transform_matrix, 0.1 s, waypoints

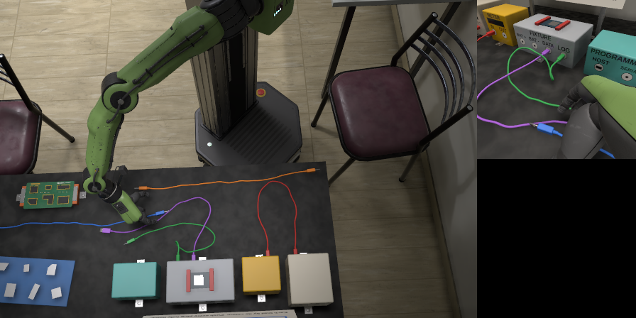R 127 -619 42, 13 51 -85, 86 -49 -16, 51, tips 16 2 124, 15 92 125, 6 43 74, -10 40 66. Base. Camera 630 -715 1471, -26 27 -93, 75 67 -2
matrix: 0.493 0.860 0.134 0.127 0.711 -0.486 0.508 -0.619 0.502 -0.156 -0.851 0.042; gripper: 0.051; thumb: 0.016 0.002 0.124; index: 0.015 0.092 0.125; middle: 0.006 0.043 0.074; ring: -0.010 0.040 0.066
base: 0.000 0.000 0.000

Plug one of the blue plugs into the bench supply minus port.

matrix: 0.511 0.855 0.089 0.126 0.695 -0.472 0.542 -0.612 0.506 -0.215 -0.835 0.046; thumb: 0.015 0.002 0.124; middle: 0.006 0.043 0.075; ring: -0.010 0.041 0.065
base: 0.000 0.000 -0.001
